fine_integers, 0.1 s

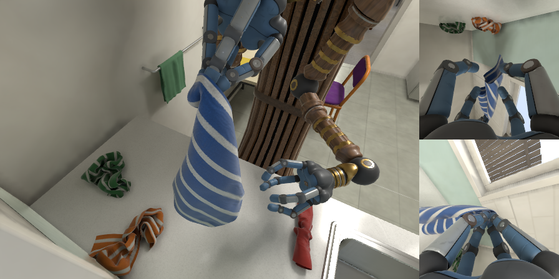R 716 86 1528, 90 13 -43, 29 -90 34, 0, tips 0 -11 181, 9 3 183, -4 8 183, -11 -5 181. L 593 211 1139, 74 -66 -11, 40 57 -72, 70, tips 0 44 179, 44 0 179, 0 -45 179, -45 0 179. Camera 936 250 1701, -53 -40 -75, -61 79 0
71551,8638,152782,24644,6586,16067,0,0,-1063,18134,855,286,18307,-399,843,18280,-1146,-471,18122,59261,21109,113884,-809,18157,-11346,6950,0,4440,17867,4440,-10,17898,-14,-4470,17910,-4452,-25,17891

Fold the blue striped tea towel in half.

71583,8879,153018,25064,5727,16351,0,0,1534,16493,-2907,-20,15771,43,-3017,15808,2370,8,15683,59257,20935,113932,-533,17958,-11308,7004,0,4463,17873,4478,-10,17909,-14,-4507,17921,-4432,-25,17910
